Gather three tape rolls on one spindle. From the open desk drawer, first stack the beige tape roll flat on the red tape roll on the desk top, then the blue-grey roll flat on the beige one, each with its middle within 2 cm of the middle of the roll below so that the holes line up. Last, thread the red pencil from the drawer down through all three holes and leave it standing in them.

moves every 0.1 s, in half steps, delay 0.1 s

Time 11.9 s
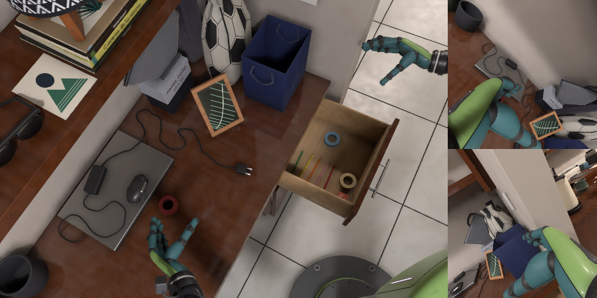C567 R579734406409533475469486594096t515488623i521606624m504606625r487607622l472604602e677743327 L447729296519519596591460490096t515512623i521394624m504394625r487393622l472396602e516766211

hold
Rm500498500
Ri498500500m500481499r500489501l500498501
Ri496500500m500456485r500458494l502476507
Ri495500500m502446462r502437467l506446496
Rm502461457r503451448l507440468
Ri498500500m502484471l505464455
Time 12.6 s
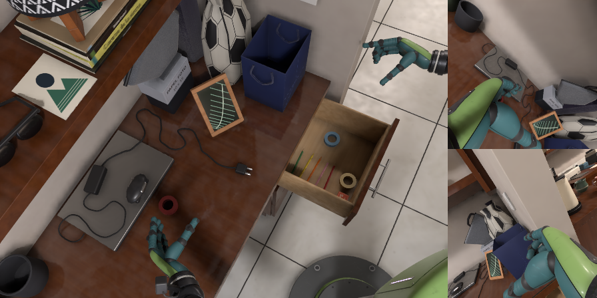C567 R579734406409533475469486594075t515488623i516605624m505551598r489548601l476560605e677743327 L447729296519519596591460490096t515512623i521394624m504394625r487393622l472396602e516766211

Rl501491466
Rm500499494l500501485
Rm500500495r500501495
Rl500500497 Lm500502500
Li498500500m500519499r500511501l500502501
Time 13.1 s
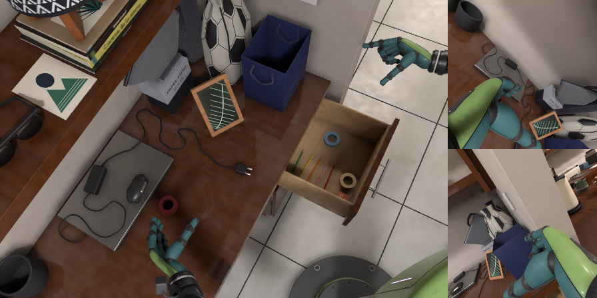C567 R579734406409533475469486594072t515488623i515606624m506543575r490540568l479539561e677743327 L447729296519519596591460490096t515512623i521394624m504394625r487393622l472396602e516766211

Li496500500m500544485r500542494l502524507
Li495500500m502554462r502563467l506554496
Lm502539457r503549448l507560468
Li498500500m502516471l505536455
Ll501509466
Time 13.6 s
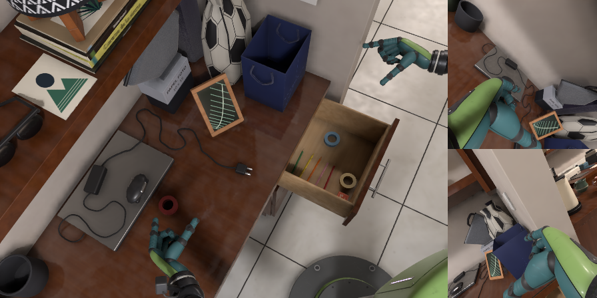C567 R579734406409533475469486594072t515488623i515606624m506543574r490540566l478539559e677743327 L447729296519519596591460490072t515512623i516396624m506455584r490460579l478460585e516766211

Lm500501494l500499485
Lm500500495r500500498
R499512496503496497500t500506502i500495502 Lr500499496l500500497
R499530487506488494500t500511502i500489502
R496550479509480489500t500511501i500489501 Lr500500498
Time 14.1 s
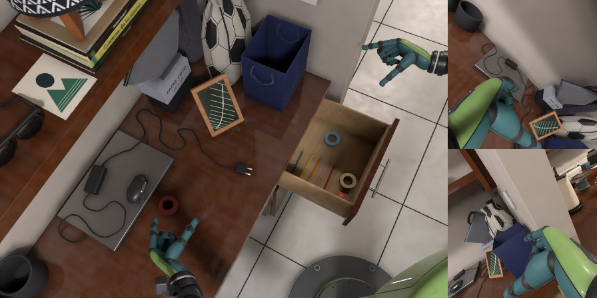C567 R578735406409534474468485594070t515489623i515604624m506543574r490540566l478539559e677743327 L447729296519519596591460490072t515512623i515394624m506457574r490461568l479461560e516766211

R493564473513474485500t500511500i500488500 Lr500500499
R493570470514472483500t500509499i500490499
R493574470514472483500t500510500i500489500
R493574470514472483500t500511500i500488500
R493574467514470480500t500511500i500488500
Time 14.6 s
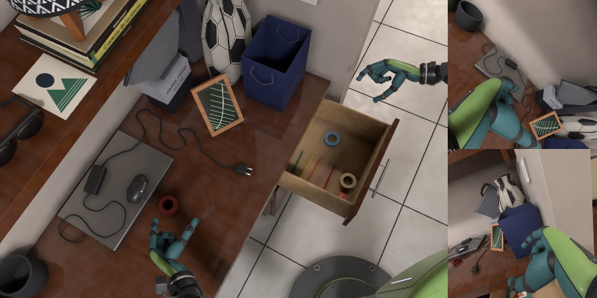C567 R577753398422549460446481582042t515507624i515584625m506543574r490540566l478539559e673746327 L447729296519519596591460490072t515512623i515394624m506457574r490460566l478461559e516766211

R493574467514470480500t500510500i500488500
R492574469514470483500t500509500i500495500
R492576466514470483500t500508500i500496500
R492574466516472482500t501507498i501490498m500500499r500500499l501501499
R492574466516470482500t500501500i500498500m500500501r500501500l501500500
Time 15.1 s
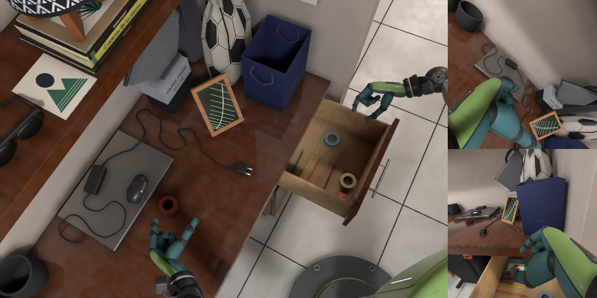C567 R576776388447568449421483558018t515524625i516570625m506543574r490540566l478539559e667747329 L447729296519519596591460490072t515512623i515394624m506457574r490460566l478461559e516766211

R492574466513470482500t500505499i500495499m500501500
R490576467513470482500t501515497i501488497m500500497r500500498l500500498
R492576466516472482500t499499500i499503500m500500501r500499500l500500501
R492576466516470482500t499494501m500500501r500500501l500500501
R492576466516470482500i499509502m500500502
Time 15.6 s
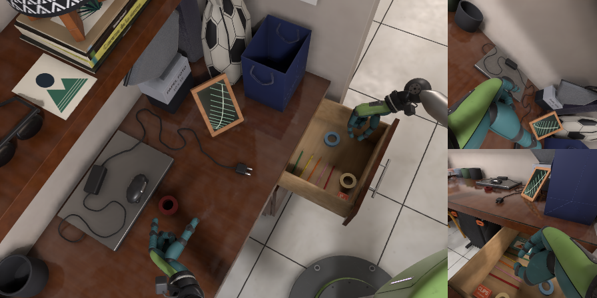C567 R575795380472580448407490535003t516534623i516560623m506543572r490540565l479539558e661749332 L447729296519519596591460490072t515512623i515394624m506457574r490460566l478461559e516766211

R492576466516470482500
R492574463514472483500
R493574465514472483500
R492576466516472482500
R490578465514472483500e462506504
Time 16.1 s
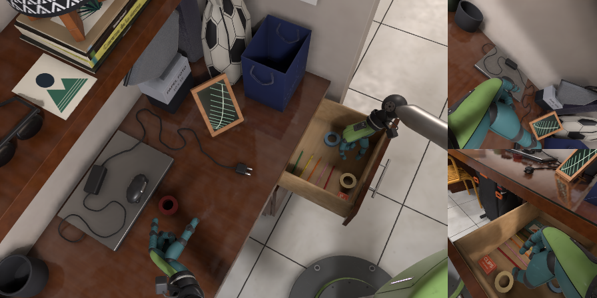C567 R574819370502590457400505505016t515525624i515569625m506543574r490540566l479539560e652751333 L447729296519519596591460490072t515512623i515394624m506457574r490460566l478461559e516766211

R490582465514472483500
R492586472511478486500
R493586482507488493500
R494576489
R494558494
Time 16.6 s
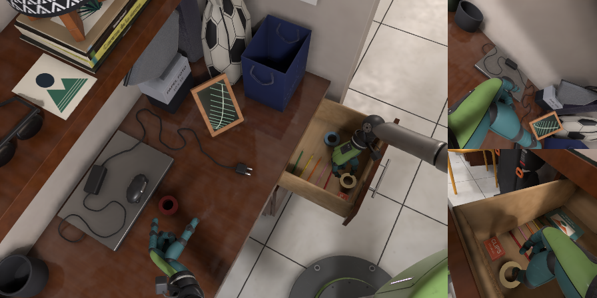C567 R572840363519592467402516488016t515525624i515569625m506543574r490540566l479539560e639754333 L447729296519519596591460490072t515512623i515394624m506457574r490460566l478461559e516766211

R496534499
R499514499
hold
hold
R500504500
